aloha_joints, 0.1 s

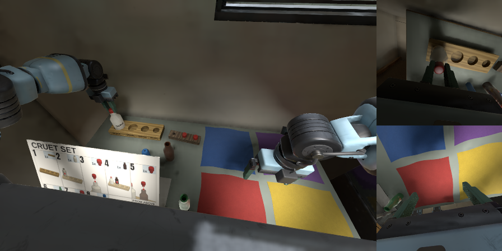R joints 126 49 -121 134 -91 69 -98, 330 -204 983, 0 0 -100, 0 -100 0, 110. L joints 110 42 -119 49 111 -73 3, 595 462 949, 0 -1 -100, -1 -100 1, 23. Torso joints 485. Base. Head 8 48. Camera 133 11 1407, 66 9 -74, 14 -99 0
[1.922, 0.728, -2.081, 0.858, 1.935, -1.278, 0.053, 0.21, 2.204, 0.849, -2.121, 2.344, -1.583, 1.213, -1.711, 1.00, 0.485, 0.000, 0.000, 0.000, 0.139, 0.836]

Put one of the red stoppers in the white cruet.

[1.924, 0.731, -2.078, 0.863, 1.934, -1.282, 0.054, 0.00, 2.204, 0.850, -2.121, 2.344, -1.583, 1.213, -1.711, 1.00, 0.486, 0.000, 0.000, 0.000, 0.139, 0.836]
